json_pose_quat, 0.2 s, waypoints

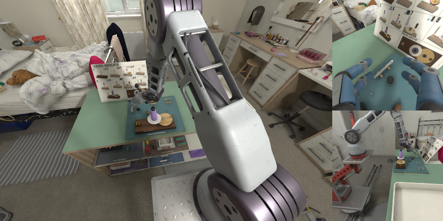R 862 297 908, 54 58 -60, 72 -70 -3, 66, tips 18 -41 146, 18 41 146, -18 41 147, -18 -41 146. Base. Head -10 49. Camera 248 176 1456, 65 -11 -75, -17 -98 0
{"arm": {"position": [0.862, 0.297, 0.908], "rotation": [0.186, -0.828, -0.342, -0.404], "gripper": 0.066, "thumb": [0.018, -0.041, 0.146], "index": [0.018, 0.041, 0.146], "middle": [-0.018, 0.041, 0.147], "ring": [-0.018, -0.041, 0.146]}, "base": [0.000, 0.000, 0.000], "head": [-0.176, 0.855]}

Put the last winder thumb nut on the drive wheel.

{"arm": {"position": [0.870, 0.301, 0.849], "rotation": [0.203, -0.791, -0.456, -0.353], "gripper": 0.065}, "head": [-0.176, 0.857]}
